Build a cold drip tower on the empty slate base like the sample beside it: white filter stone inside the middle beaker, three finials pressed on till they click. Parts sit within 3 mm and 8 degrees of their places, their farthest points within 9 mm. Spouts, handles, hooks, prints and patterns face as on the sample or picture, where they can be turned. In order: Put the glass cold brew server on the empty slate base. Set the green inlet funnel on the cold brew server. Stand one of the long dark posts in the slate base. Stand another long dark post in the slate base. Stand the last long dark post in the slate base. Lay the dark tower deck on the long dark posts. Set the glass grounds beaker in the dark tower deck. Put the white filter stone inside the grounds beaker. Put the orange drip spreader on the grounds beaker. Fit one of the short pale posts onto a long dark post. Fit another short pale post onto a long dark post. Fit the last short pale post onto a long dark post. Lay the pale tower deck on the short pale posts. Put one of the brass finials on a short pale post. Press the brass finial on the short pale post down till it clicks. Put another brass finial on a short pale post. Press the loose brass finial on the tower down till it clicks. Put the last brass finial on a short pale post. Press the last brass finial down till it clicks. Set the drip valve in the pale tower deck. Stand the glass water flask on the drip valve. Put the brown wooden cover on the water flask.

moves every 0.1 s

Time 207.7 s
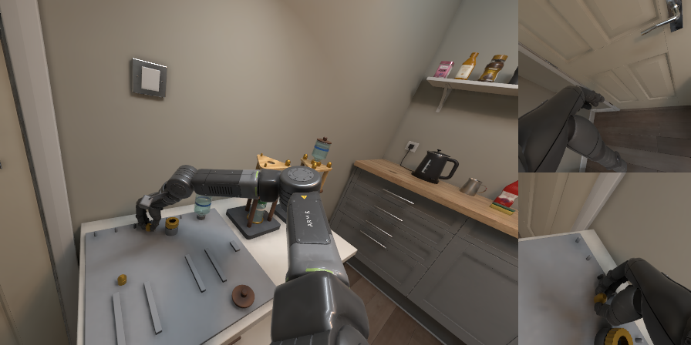C522 R439612377500600500408500540010t514533624i524558626m506557626r490540562l479540556e537545354 L390526251500600500592500461096t515512623i521394624m504394625r487393622l472396602e413530182 E432517

R519459511500505500500t501508498m500496498r500500497l500500498
R526455516500506500500r500501497l500501498
R531456518500507500500t501510497m500495498l501501498
R533458520500507500500t501511497r500501498l500501498
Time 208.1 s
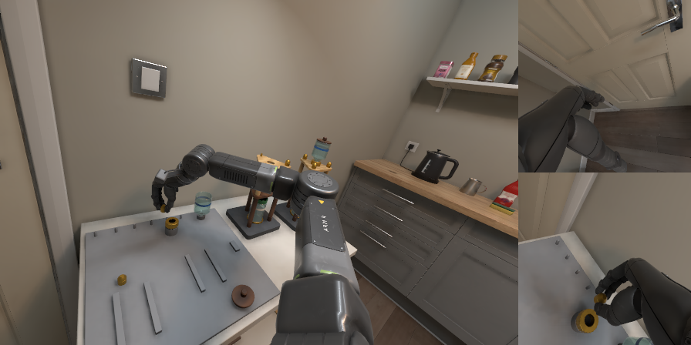C522 R449595384500600500412500548009t514533625i524557626m506557625r490541559l479540553e547547353 L390526251500600500592500461096t515512623i521394624m504394625r487393622l472396602e413530182 E432517

R535459522500507500500i499494498r500501498l500501498
R535461523500507499500
R536461524501507499500r500501499
R537462524501507499500
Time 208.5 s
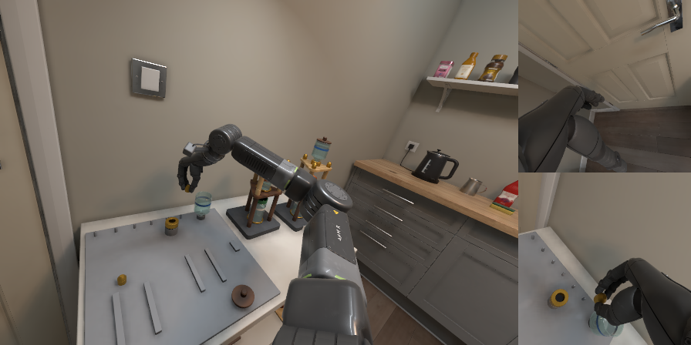C522 R463579393500600500417500556009t515533624i524557626m507557625r490542557l478541552e554551352 L390526251500600500592500461096t515512623i521394624m504394625r487393622l472396602e413530182 E432517

R538463524500507499500
R538464524500507500500r499501499
R539464525501507500500
R540465526501508499500
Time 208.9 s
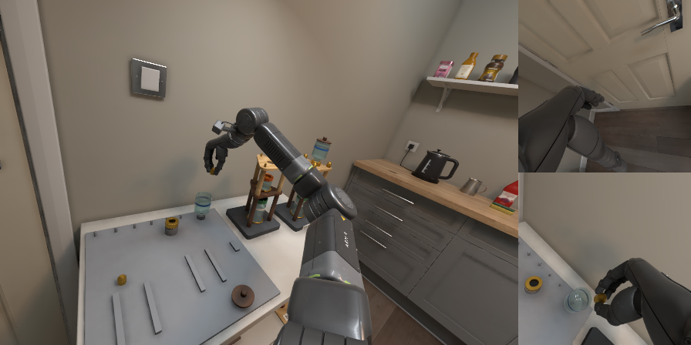C522 R479564404499600500423499564009t515533624i524557626m507557625r490542556l478542551e557552351 L390526251500600500592500461096t515512623i521394624m504394625r487393622l472396602e412530182 E432517

R539466525500507499500
R540466526500507499500
R540467526501507500500e493485501
R541469526501507500500
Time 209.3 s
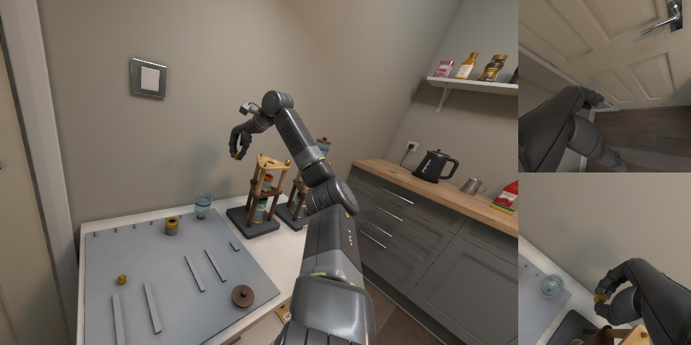C522 R496551415499600500430499572009t515533624i524557626m507557625r490542556l478542551e556546351 L390526251500600500592500461096t515512623i521394624m504394625r487393622l472396602e412530182 E432517

R542473526500507499500
R540476525501507499500
R535483522501506499500
R524495516501505499500
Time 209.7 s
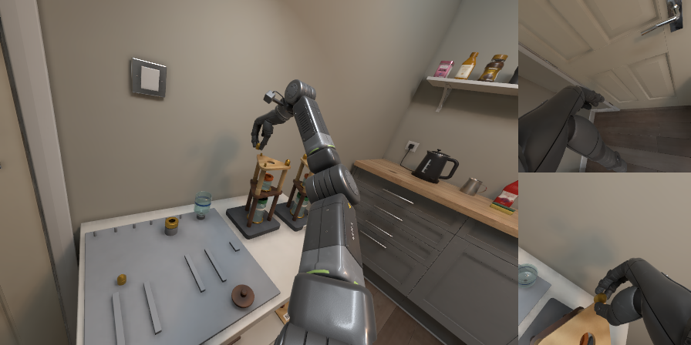C522 R512542426500600500437500578009t515533624i524557626m507557625r490542556l478542551e552538350 L390526251500600500592500461096t515512623i521394624m504394625r487393622l472396602e412530182 E432517

R513504508
R505506503
hold
R500498498
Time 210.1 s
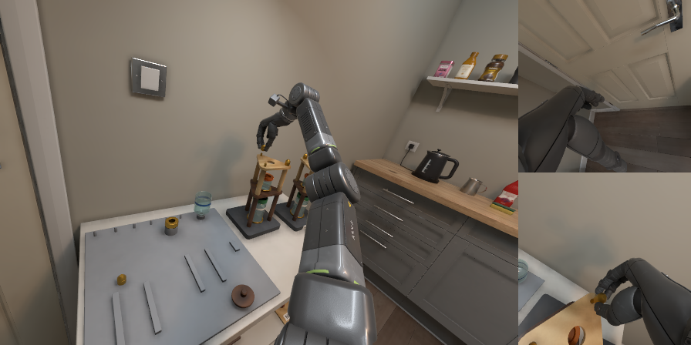C522 R516544429500600500439500579009t515533624i524557626m507557625r490542556l478542551e553538350 L390526251500600500592500461096t515512623i521394624m504394625r487393622l472396602e412530182 E432517

hold
hold
R501501498500500501500
R501503499500500502500
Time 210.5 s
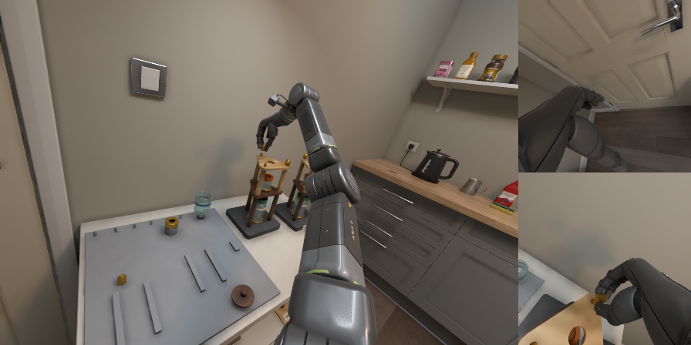C522 R516544429500600500439500579009t515533624i524557626m507557625r490542556l478542551e553538350 L390526251500600500592500461096t515512623i521394624m504394625r487393622l472396602e412530182 E432517

R501504499500500503500
R501503498
R501502498
R501502498
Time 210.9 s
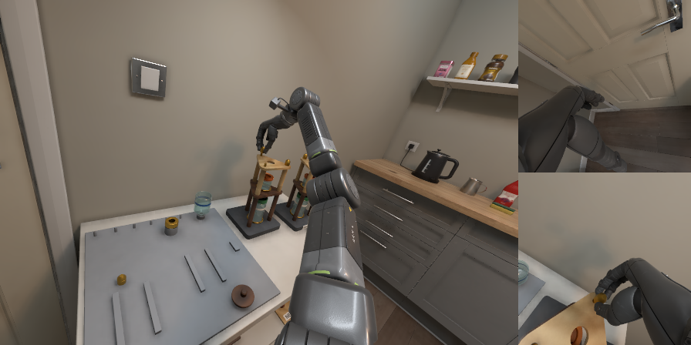C522 R516546429497600500439498579009t515533624i524557626m507557625r490542556l478542551e554541350 L390526251500600500592500461096t515512623i521394624m504394625r487393622l472396602e412530182 E432517

R501503498
R501504498
R501505498t502511497l500500499
R500505498
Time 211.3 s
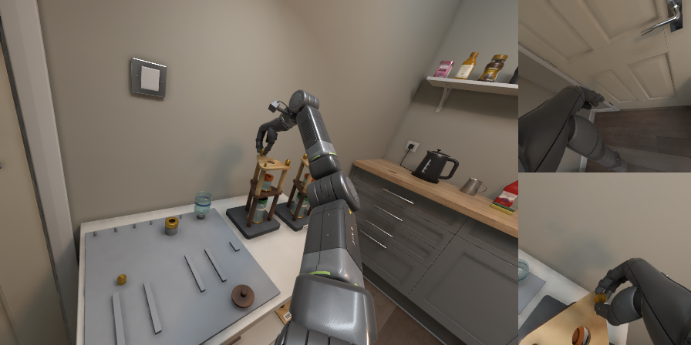C522 R516548429497600500439498579009t515533624i524557626m507557625r490542556l478542551e555543350 L390526251500600500592500461096t515512623i521394624m504394625r487393622l472396602e412530182 E432517

R500504498
R501503498
R501498498
hold
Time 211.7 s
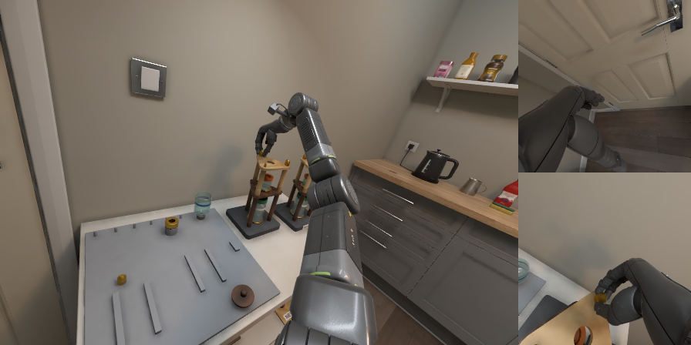C522 R516549429497600501439498580009t515533624i524557626m507557625r490543556l478542551e556544351 L390526251500600500592500461096t515512623i521394624m504394625r487393622l472396602e412530182 E432517

hold
hold
hold
hold
R500498500
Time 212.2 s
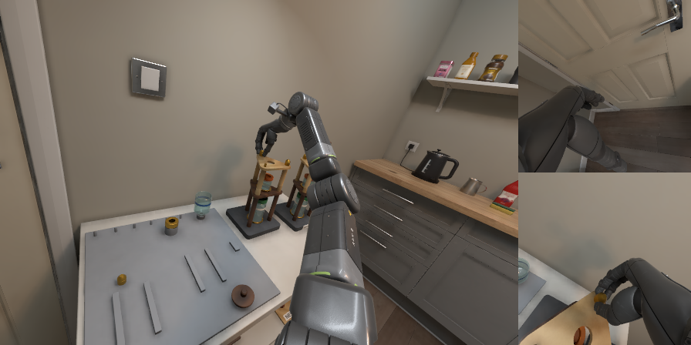C522 R516549429497600500439498579009t515533624i524557626m507557625r490543556l478542551e556544350 L390526251500600500592500461096t515512623i521394624m504394625r487393622l472396602e412530182 E432517

R500498501
R499499501
R499499500
hold
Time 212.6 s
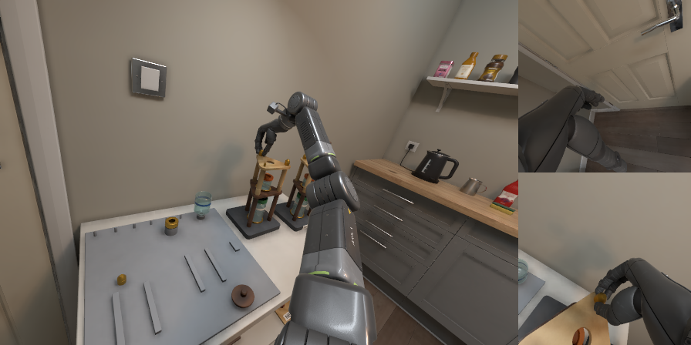C522 R515549430497600500439498579009t515533624i524557626m507557625r490543556l478542551e555543350 L390526251500600500592500461096t515512623i521394624m504394625r487393622l472396602e412530182 E432517

R500498499
hold
hold
Rt501508498i499495499m500497499
Rt500503499i500498499m500499499
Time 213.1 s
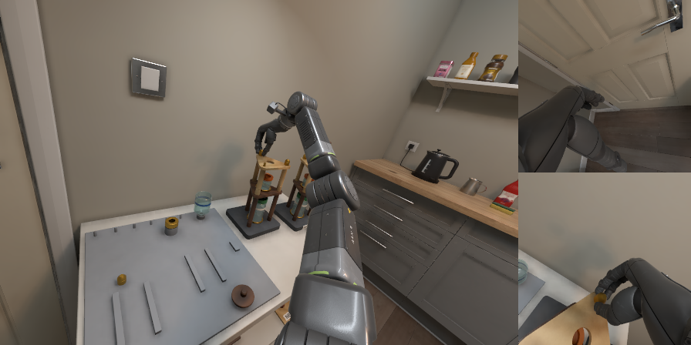C522 R515549430497600500439498579009t515533625i525558626m507557626r490543556l478542551e555542350 L390526251500600500592500461096t515512623i521394624m504394625r487393622l472396602e412530182 E432517

Rt500499500i500501500m500501500
Rt500499500m500501500
Rt500498500i500502500m500502500
Rt500498500i500503500m500503500
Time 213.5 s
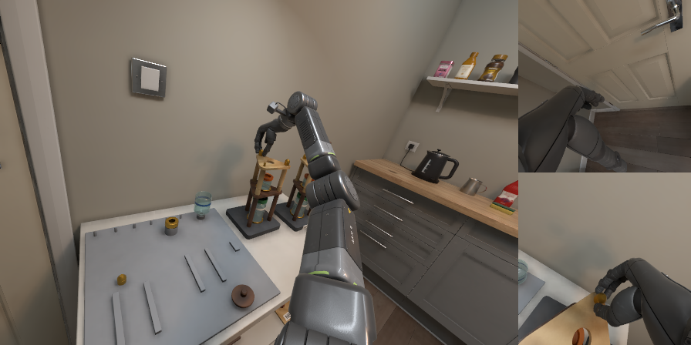C522 R515549430497600500439498579014t515531625i525559626m507559626r490543556l478542551e555542350 L390526251500600500592500461096t515512623i521394624m504394625r487393622l472396602e412530182 E432517

Rt500495500i500508500m500508500r500499502l500499501
Rt500495500i499507500m500508500r501497503
Rt500498500r500498506l500499504
Rr500499504l501499504
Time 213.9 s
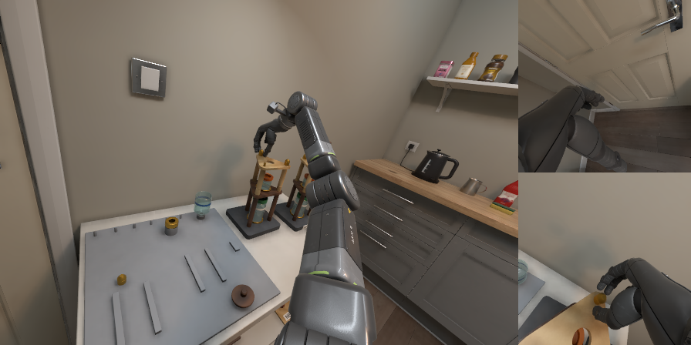C522 R515549430497600500439498579025t515526625i524567626m507567626r490540560l478540553e555542350 L390526251500600500592500461096t515512623i521394624m504394625r487393622l472396602e412530182 E432517

Rr500500503l501499506
Rr500500502
Rr500500502l501500504
R501492498r500500502
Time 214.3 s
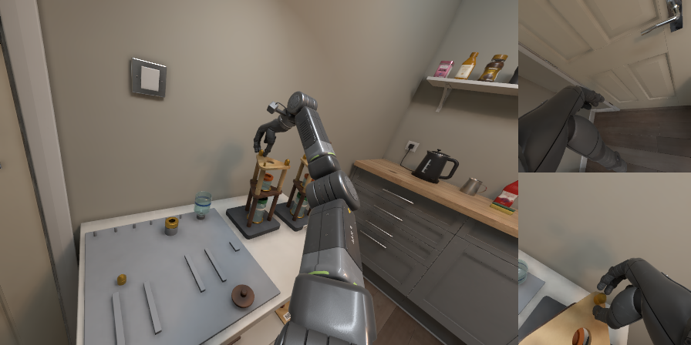C522 R515549430497600500439498579025t515527625i524567626m507567626r490540563l479539559e555543350 L390526251500600500592500461096t515512623i521394624m504394625r487393622l472396602e412530182 E432517

R501486498r500500502
R505483494501500499500r500500502
R510486491500500498500r500500502
R511491490500500498500
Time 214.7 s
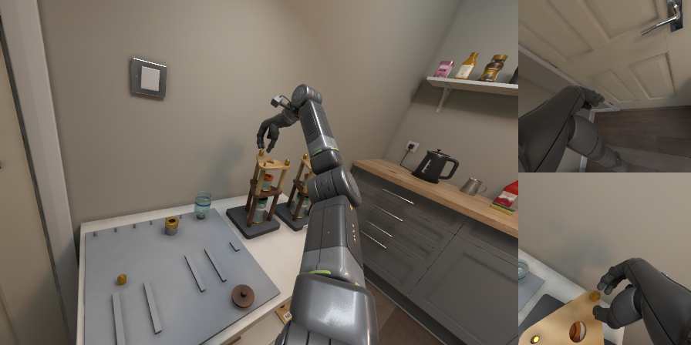C522 R518543428499600500439499579025t515527625i524567626m507567626r490540566l479540560e554539350 L390526251500600500592500461096t515512623i521394624m504394625r487393622l472396602e412530182 E432517

R509495492
R505498494
R503499497
R501499498
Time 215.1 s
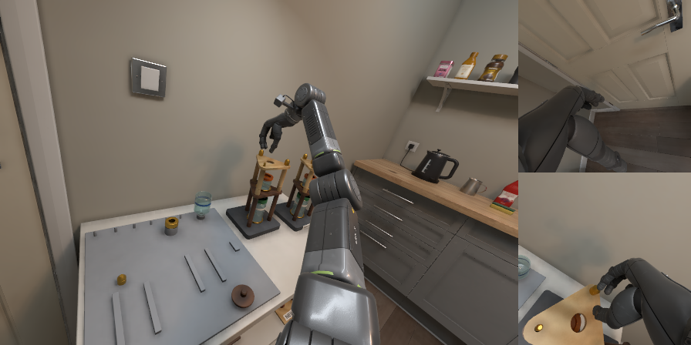C522 R519543426500600501439499580025t515527625i524567626m507567626r490540566l479540560e556541350 L390526251500600500592500461096t515512623i521394624m504394625r487393622l472396602e412530182 E432517

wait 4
R501498498
hold
hold
hold
R501500499
R502501500
R503503500
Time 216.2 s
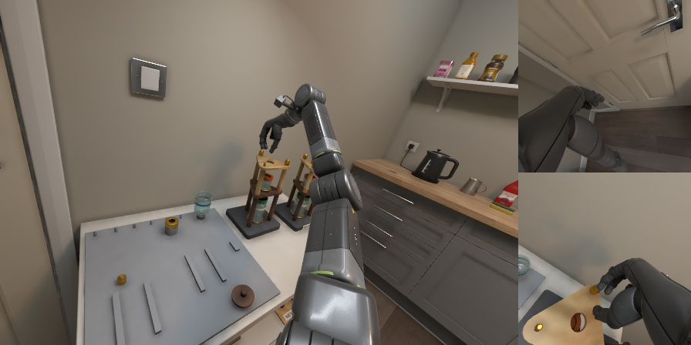C522 R520543427500600501439499579025t515527625i524567626m507567626r490540566l479540560e556541350 L390526251500600500592500461096t515512623i521394624m504394625r487393622l472396602e412530182 E432517

R502504499
R501505499
R501507499
R501509499499500499500i500501500
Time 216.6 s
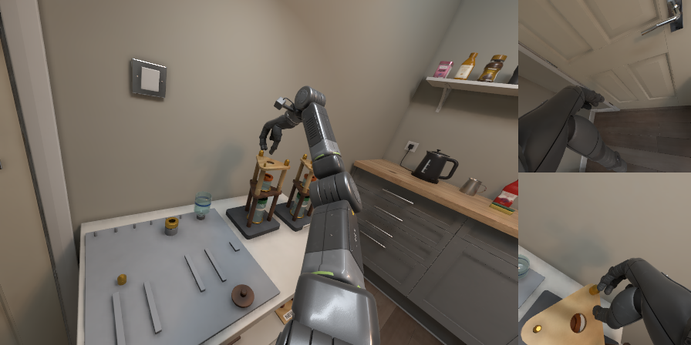C522 R519544427499600502439498579024t515527625i524565625m507567626r490540566l479540560e556543350 L390526251500600500592500461096t515512623i521394624m504394625r487393622l472396602e412530183 E432517

R501511500i500502500
R501513500
R502514500i500504502
R503516500i501505502
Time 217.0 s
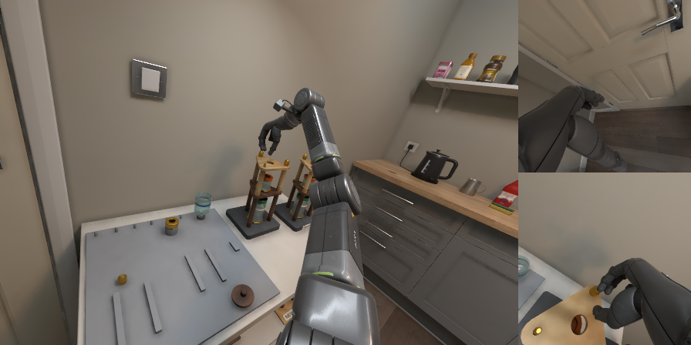C522 R519545427498600502439497579023t515527625i523563624m507567626r490540566l479540560e557544351 L390526251500600500592500461096t515512623i521394624m504394625r487393622l472396602e412530183 E432517

R502499500499500499500i501506503
Ri501507503
Ri501506502
Ri501502501
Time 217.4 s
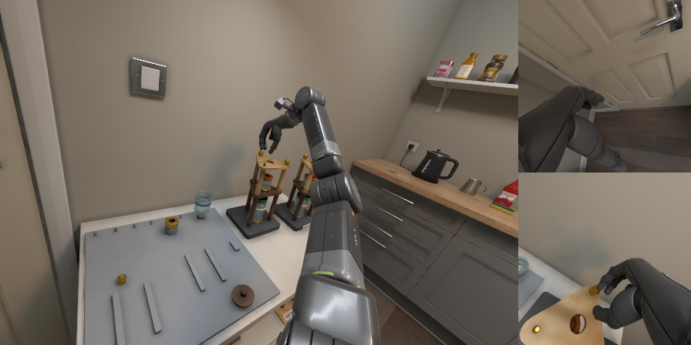C522 R519544427498600502439497579026t515527625i524568626m507567626r490540566l479540560e557542350 L390526251500600500592500461096t515512623i521394624m504394625r487393622l472396602e413530183 E432517

Ri500501500
hold
R501502499
hold
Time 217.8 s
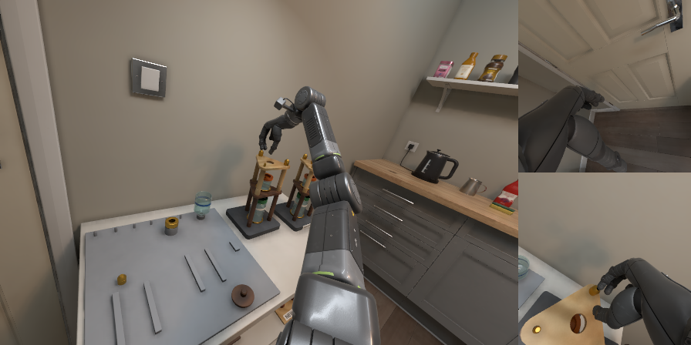C522 R519544427498600502439497579026t515527625i524568626m507567626r490540566l479540560e557543350 L390526251500600500592500461096t515512623i521394624m504394625r487393622l472396602e412530182 E432517

R501499498498500498500t500497500i500503500m500502500
R499493495
R493490488499499499500i500503500
R483495476500497500500i500500499
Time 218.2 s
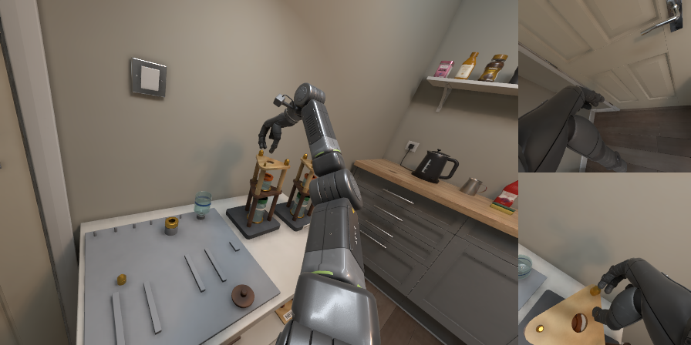C522 R518542425500600500438500579031t515524625i524571626m507569626r490540566l479540560e556541350 L390526251500600500592500461096t515512623i521394624m504394625r487393622l472396602e412530182 E432517

R475505466500495500500i500499500
R471513461500494500500
R469518459500494500500i500499500
R469521459500494500500
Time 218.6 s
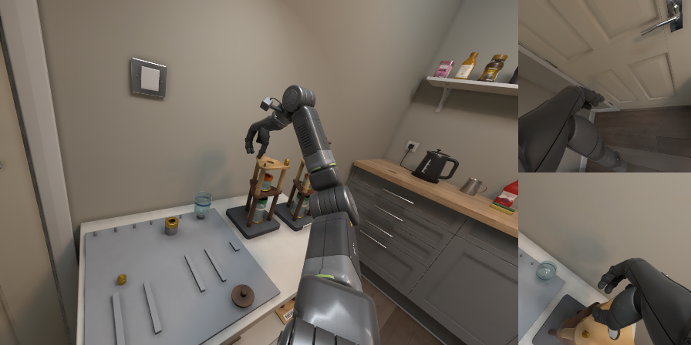C522 R506547410500600501433500574030t515524625i524570626m507569626r490540566l479540560e559552350 L390526251500600500592500461096t515512623i521394624m504394625r487393622l472396602e412530182 E432517

R469521459499494500500
R469522459499494500500
R470523460499494501500
R470524461499494501500
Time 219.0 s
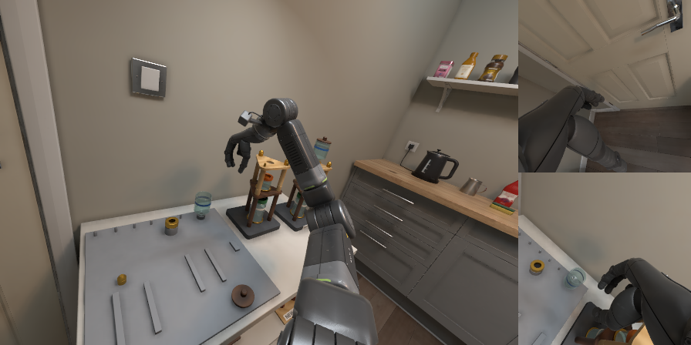C522 R493557394500600501427500568030t515524625i524569625m507569626r490540566l479540560e561562350 L390526251500600500592500461096t515512623i521394624m504394625r487393622l472396602e412530182 E432517

R470525461499494500500
R470525461500494500500
R471525461500494500500
R471525461499494501500
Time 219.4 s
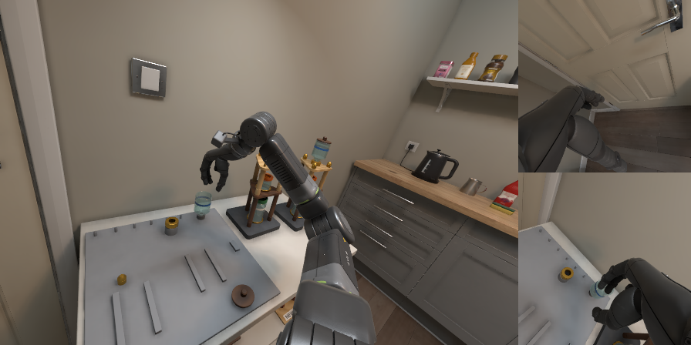C522 R481568378501600501421500561030t515524625i524569625m507569626r490540566l479540560e561566350 L390526251500600500592500461096t515512623i521394624m504394625r487393622l472396602e413530182 E432517

R471526462499494501500
R471526463500494500500
R471526463500494500500
R472527463500494501500
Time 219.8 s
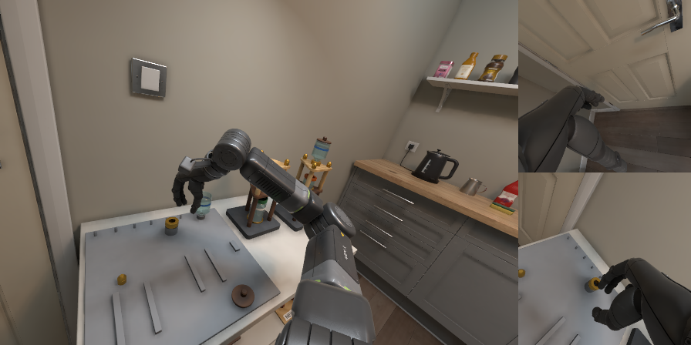C522 R468580363501600501416500554030t515524625i524569625m507569626r490540566l479540560e560563350 L390526251500600500592500461096t515512623i521394624m504394625r487393622l472396602e413530182 E432517

R472528463500494501500
R472528464500494501500
R472529464500494500500e480465505
R472530465500494500500e472465504
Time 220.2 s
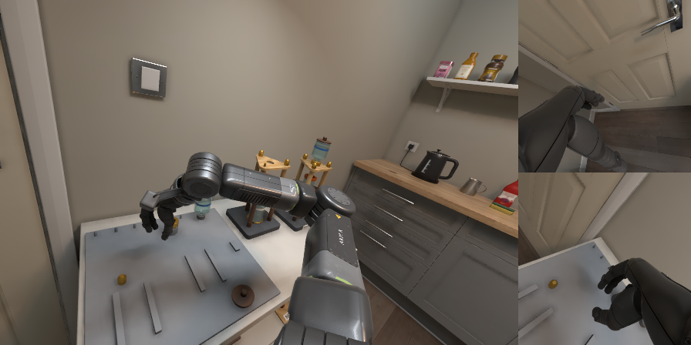C522 R456592348501600501412500547030t515524625i524569625m507569626r490540566l479540560e555551352 L390526251500600500592500461096t515512623i521394624m504394625r487393622l472396602e413530182 E432517

R473531467500495501500e469469504
R477529471500495501500
R482525477500496501500
R489520485500497501500
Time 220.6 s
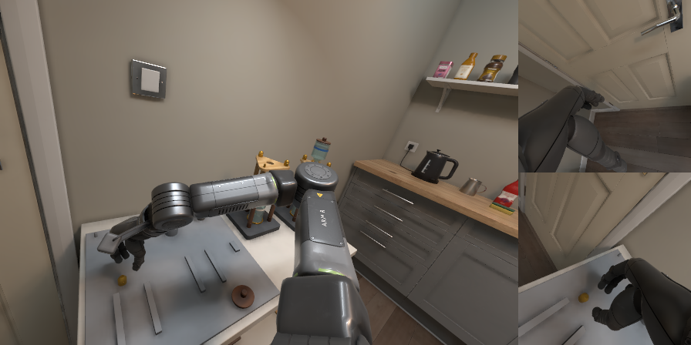C522 R447606336501600501409501541030t515524625i524569625m507569626r490540566l479540560e542540353 L390527251500600500592500461096t515512623i521394624m504394625r487393622l472396602e412530182 E432517

R494513492500498501500
R498505497 L501499499
hold
hold
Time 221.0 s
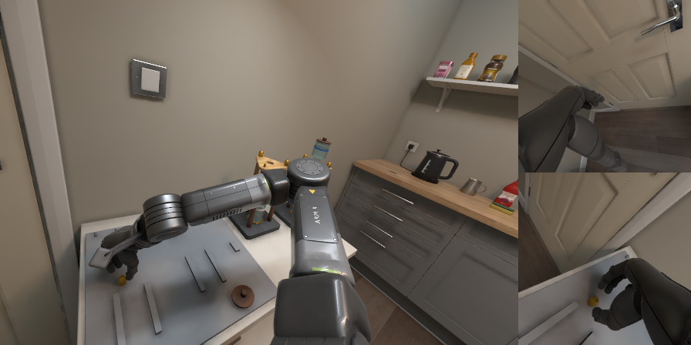C522 R445609334500600501408500539030t515524625i524569625m507569626r490540566l479540560e539540353 L390527251500600500592500461096t515512623i521394624m504394625r487393622l472396602e413530182 E432517

hold
hold
hold
R500499500
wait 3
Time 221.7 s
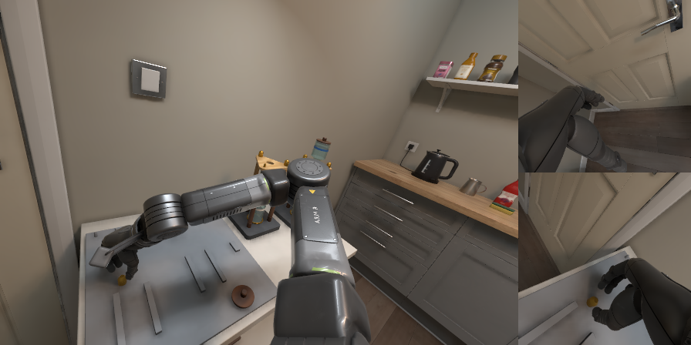C522 R445609334500600501408500539030t515524625i524569625m507569626r490540566l479540560e539540353 L390527251500600500592500461096t515512623i521394624m504394625r487393622l472396602e413530182 E432517

R501506499
R501513499
R501515499
R501512498
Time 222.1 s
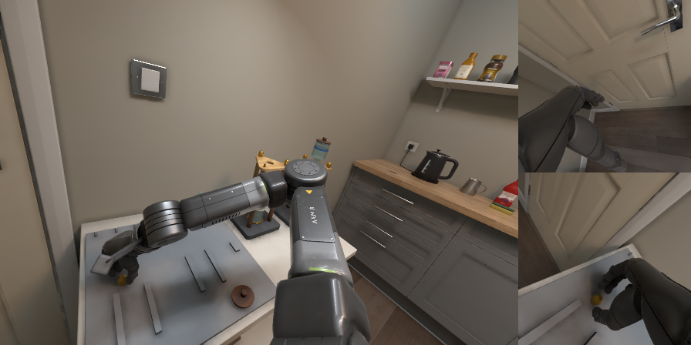C522 R445614334500600501408500539030t515524625i524569625m507569626r490540566l479540560e537540354 L390527251500600500592500461096t515512623i521394624m504394625r487393622l472396602e412530182 E432517

R500506498
hold
hold
R501499499
Rt500504500i500498500m500497500
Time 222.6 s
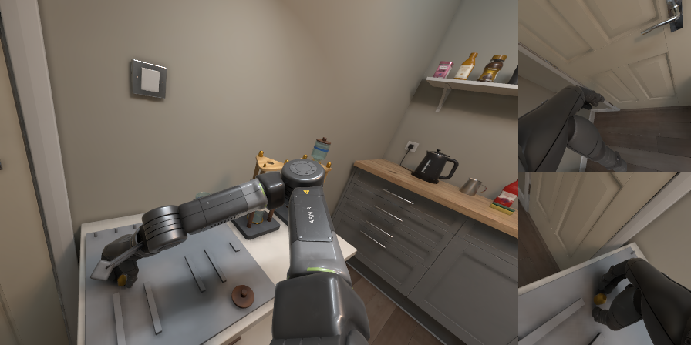C522 R445616334500600501408500539030t515524625i524569625m507569626r490540566l479540560e537541354 L390527251500600500592500461096t515512623i521394624m504394625r487393622l472396602e413530182 E432517

R501499499499499500500t500506500i500496500m500494500
Rt500506500i500496500
R500498499500500500500t500505500i500495500m500494500
Rt500505500i500495500m500494500
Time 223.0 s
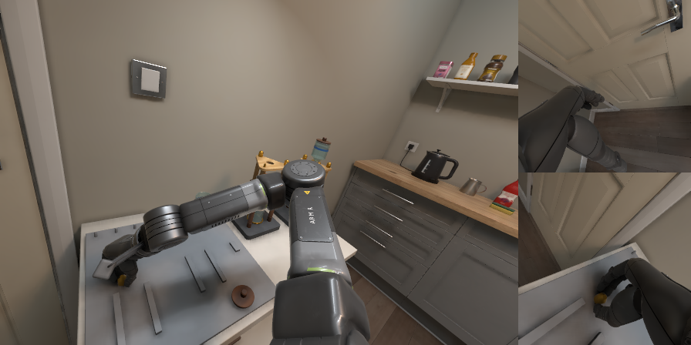C522 R445616334500600500408500538018t515530625i524564625m507563626r490540566l479540560e537541354 L390527251500600500592500461096t515512623i521394624m504394625r487393622l472396602e412530182 E432517

Rt500505500i500495500m500494500
Rt500506500i500495500m500494500
Rt500500499i500495500m500499499
R501499499t500504499i500499500m499497499
